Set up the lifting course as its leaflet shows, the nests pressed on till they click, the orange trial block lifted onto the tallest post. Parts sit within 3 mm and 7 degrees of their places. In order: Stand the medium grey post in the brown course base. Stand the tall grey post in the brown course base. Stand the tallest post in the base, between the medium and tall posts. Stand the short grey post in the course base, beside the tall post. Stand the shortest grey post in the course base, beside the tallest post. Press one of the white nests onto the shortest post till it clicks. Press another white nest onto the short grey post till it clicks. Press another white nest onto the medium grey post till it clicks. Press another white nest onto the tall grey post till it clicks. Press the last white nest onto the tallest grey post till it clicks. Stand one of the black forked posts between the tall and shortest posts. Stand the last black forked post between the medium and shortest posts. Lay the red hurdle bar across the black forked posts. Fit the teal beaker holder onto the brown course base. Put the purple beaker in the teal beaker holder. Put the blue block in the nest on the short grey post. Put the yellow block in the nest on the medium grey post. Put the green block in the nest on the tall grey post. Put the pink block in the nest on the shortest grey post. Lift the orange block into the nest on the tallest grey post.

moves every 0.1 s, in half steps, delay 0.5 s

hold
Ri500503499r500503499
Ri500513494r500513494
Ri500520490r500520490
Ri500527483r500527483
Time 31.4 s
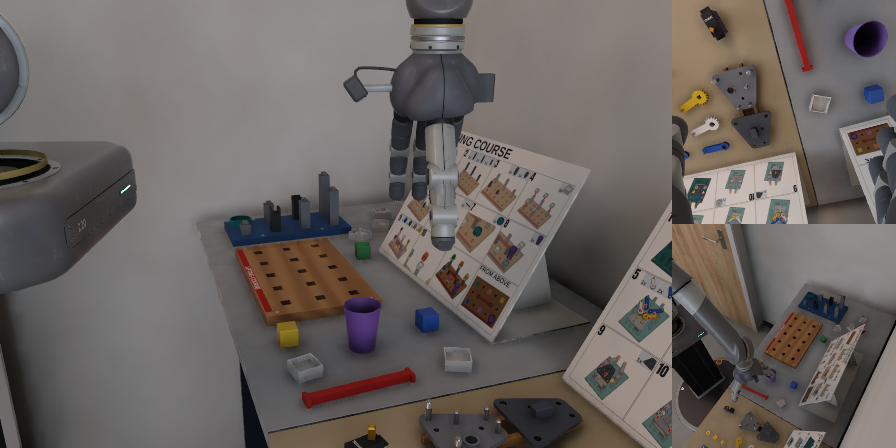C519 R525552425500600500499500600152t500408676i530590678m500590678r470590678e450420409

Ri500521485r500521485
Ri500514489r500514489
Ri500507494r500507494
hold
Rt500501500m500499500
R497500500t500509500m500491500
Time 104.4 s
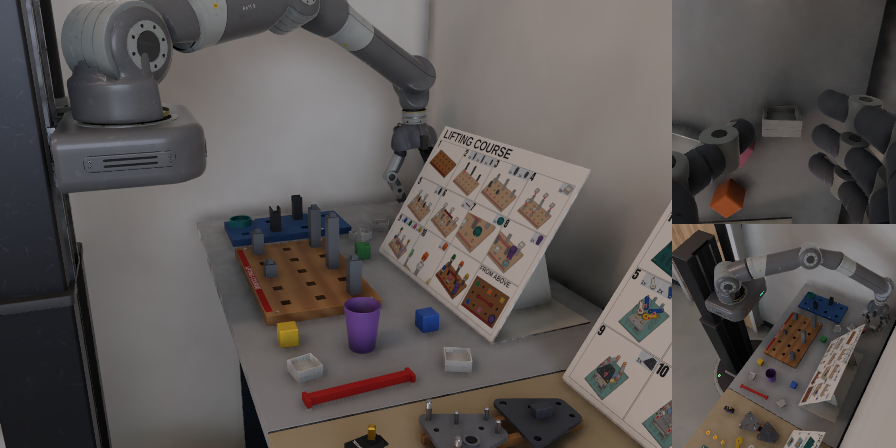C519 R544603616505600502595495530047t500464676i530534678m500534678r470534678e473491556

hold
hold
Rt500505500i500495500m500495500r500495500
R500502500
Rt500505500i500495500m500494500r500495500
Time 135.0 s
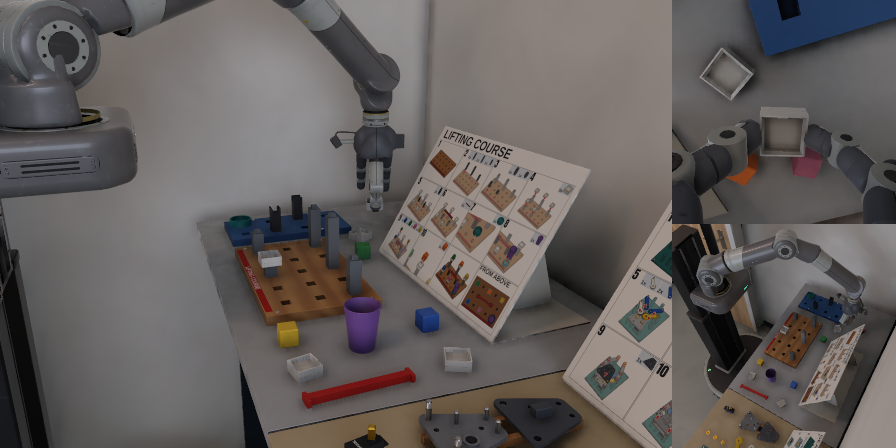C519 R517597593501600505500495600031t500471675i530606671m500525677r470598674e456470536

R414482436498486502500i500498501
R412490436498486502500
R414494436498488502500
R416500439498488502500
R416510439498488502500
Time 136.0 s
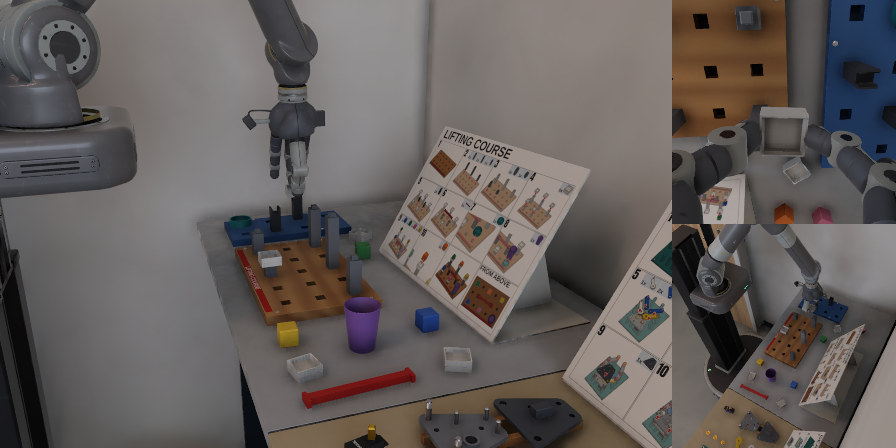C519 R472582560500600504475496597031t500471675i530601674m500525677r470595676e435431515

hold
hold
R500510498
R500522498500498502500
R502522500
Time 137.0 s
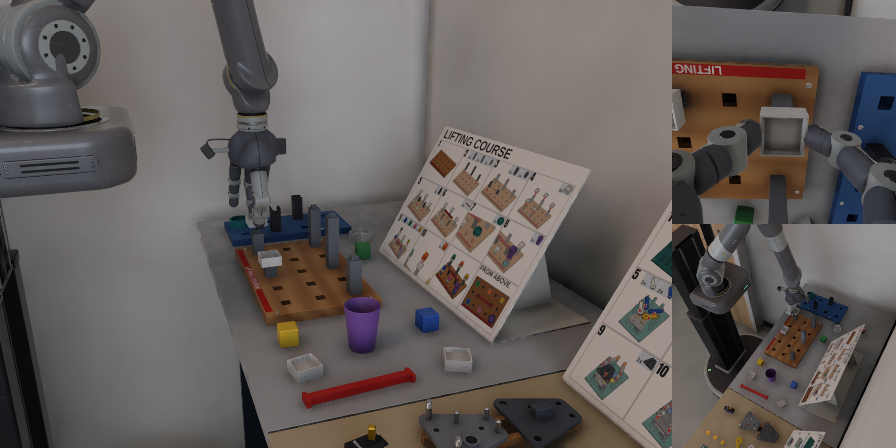C519 R455594547498600503468496595031t500471675i530601674m500525677r470595676e435432517

hold
R500506500
R500510500
R500514500
R500516500
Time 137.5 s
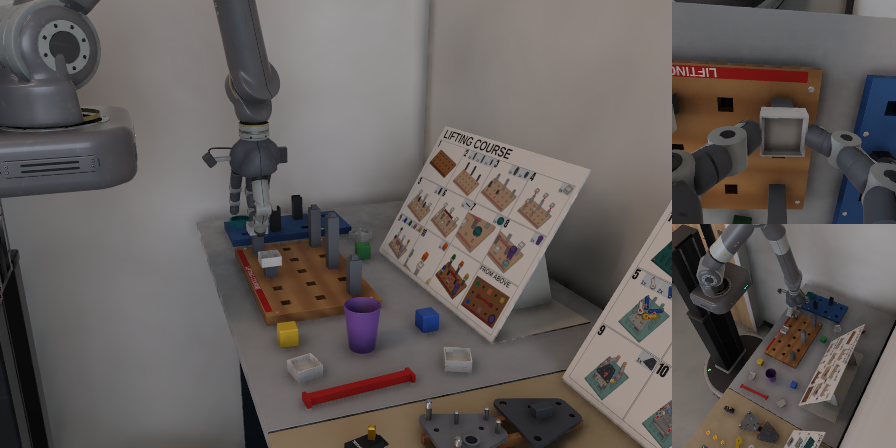C519 R455597547498600503468496595031t500471675i530601674m500525677r470595676e438435519

R500518500
R500518500t500525491i500498500m500463483
hold
Ri500498501m500461483
Rt500526490i500496502m500460482
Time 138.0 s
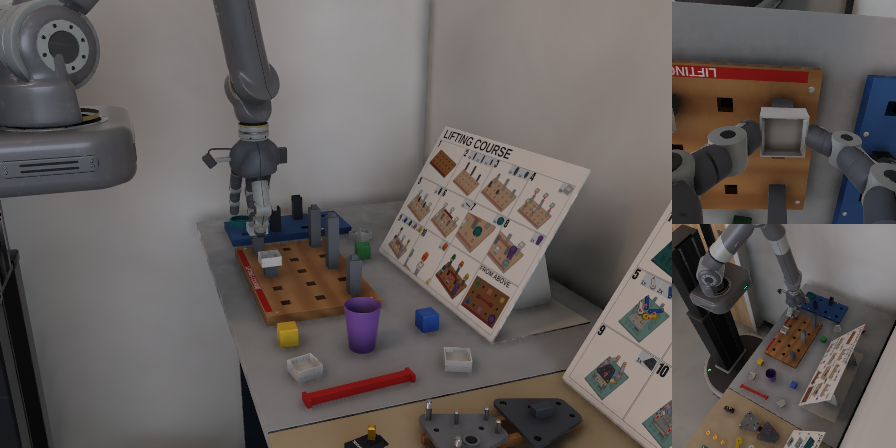C519 R455598547498600504468496594031t500471675i530601674m500526677r470595676e438435519

hold
Rt500521493i500498501m500468487
R498510500t500507498i500502499m500488497
R498502500t500499500m500500501
R500502500t500498500m500501500
Rt500497500m500502500
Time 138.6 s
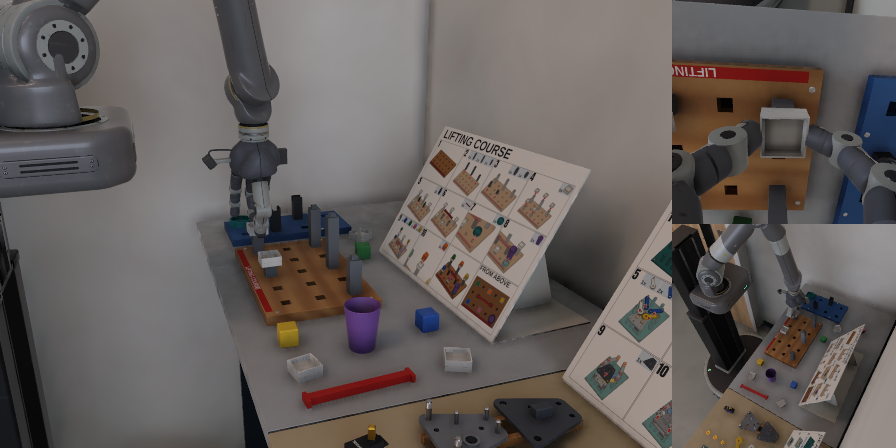C519 R455598547498600504468496594031t500472674i530596676m500526676r470595676e438435519

Rt500496500m500503500
Rt500493501i500514492m500507501r500515492
Ri500519489m500507501r500520489
Ri500518488r500519488
R500496500i500514490r500515489
R508478505500506498500i500509492r500511491
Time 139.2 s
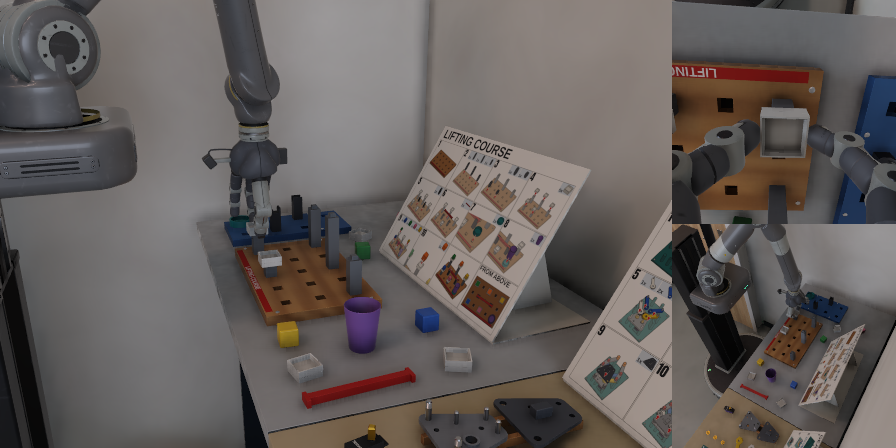C519 R455598547498600503467496594036t500469675i530597675m500528677r470595676e438435519

R519458510500512496500i500506495
R540446522502520496500i500503497r500504497e463474486
R560444537503528494500i500502498r500502498e466482496
R570456544501534494500e477494510
R572468544499536494500e486508521
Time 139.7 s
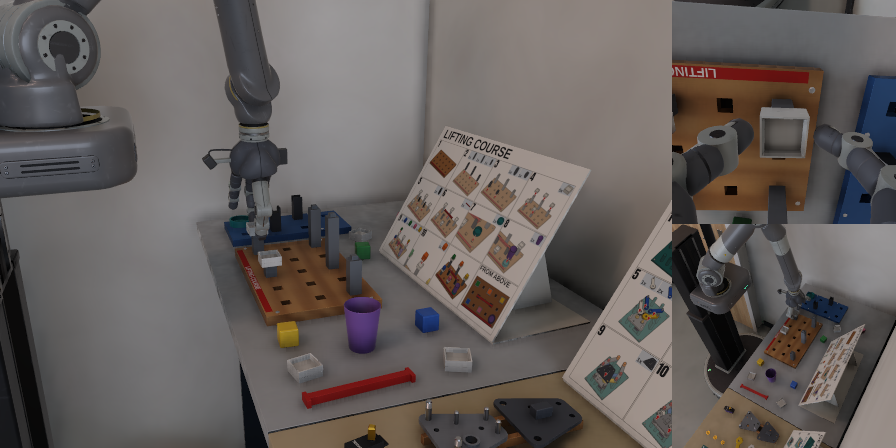C519 R455598547498600503468496595050t500463675i530618663m500535678r470616664e438435519

R570480544499536492500e491516529
R568486542499536492500r500503497e492520535
R568492542499536492500r500503497e493526542
R568498542499536492500r500503497e497534546
R566506541499536492500r500506494e501540550
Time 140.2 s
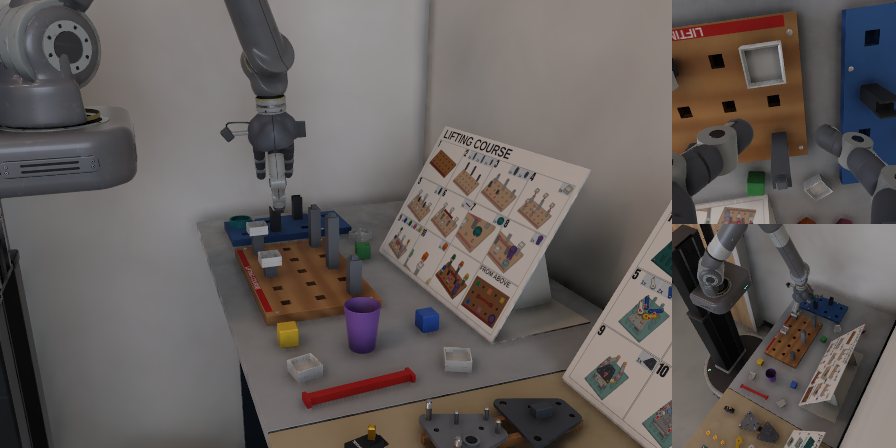C519 R468585555504600505489496599050t500462675i530624657m500536678r470622659e430430517

R566512541499536492500r500507494e504548553
R568524542499534492500e508560555
R568538542499534492500r500504497
R558558539497534494500r500503497
R547572531497530494500
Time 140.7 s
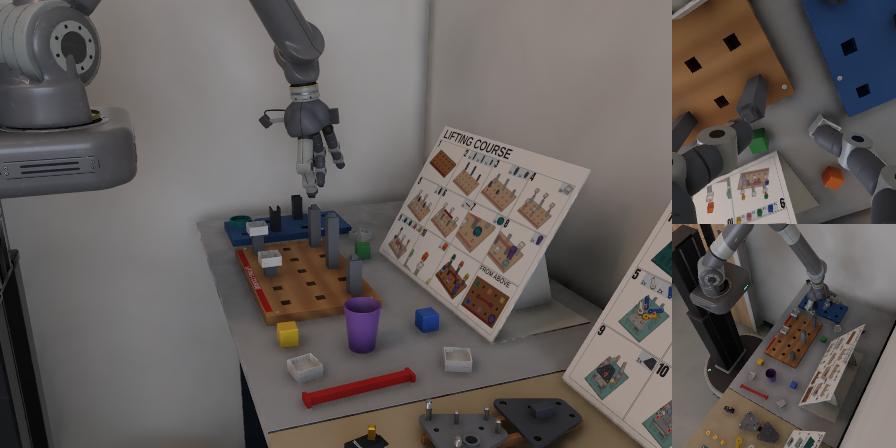C519 R487581566511599501524497597050t500462675i530624657m500536678r470618663e429437527

R528570517499522494500
R513556505500514496500
R504530500
hold
hold
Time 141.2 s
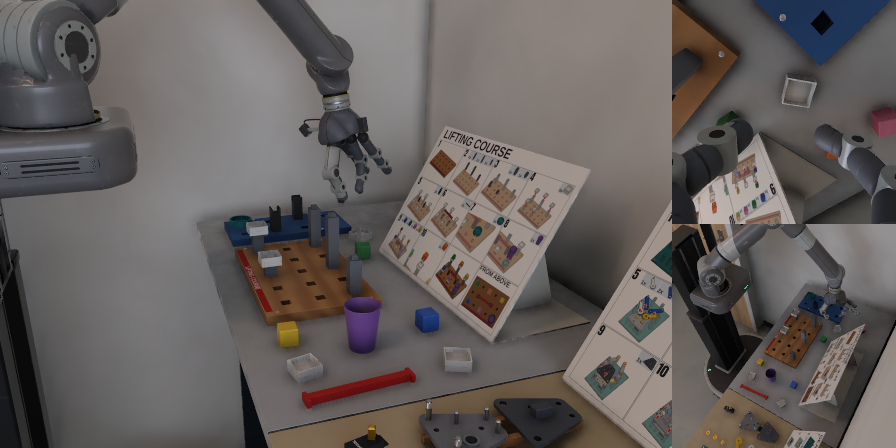C519 R505590577516598493555497584050t500462675i530624657m500536678r470623658e432455543

hold
R500516500
R500530500500498500500
R500538500
R502538500500498498500
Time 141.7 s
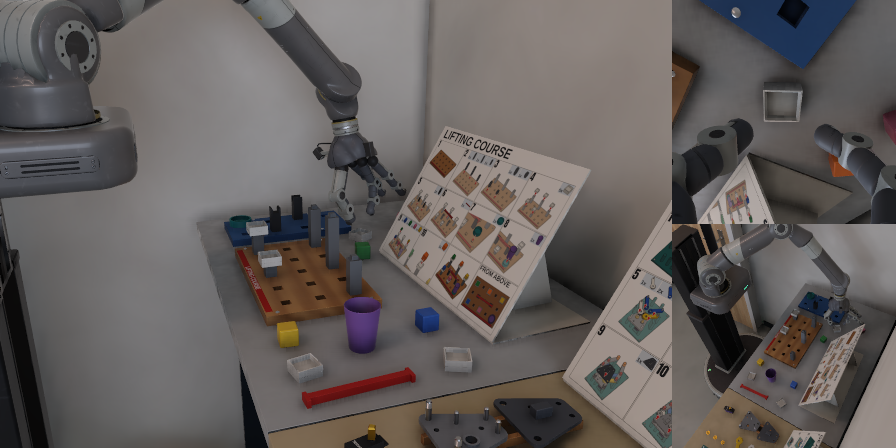C519 R509602580517598490565496576050t500462675i530624657m500536678r470625657e435468549

R500534500
R500522500
R500510500
R500502500
hold
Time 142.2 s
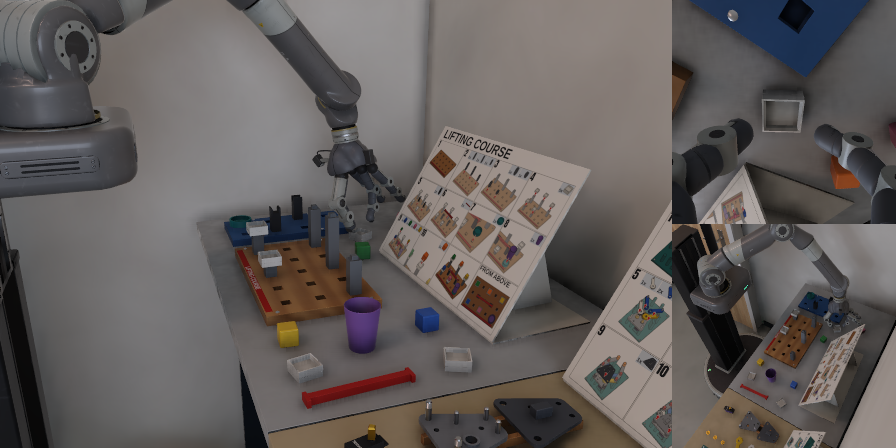C519 R509607580518598490564496577050t500462675i530624657m500536678r470625657e436471550

hold
R500502500t500508500m500492500
R500504500t500502500m500495499r500499501
Rt500512498i500497503m500481495r500495504
Rt500504500i500501500m500495500r500501500
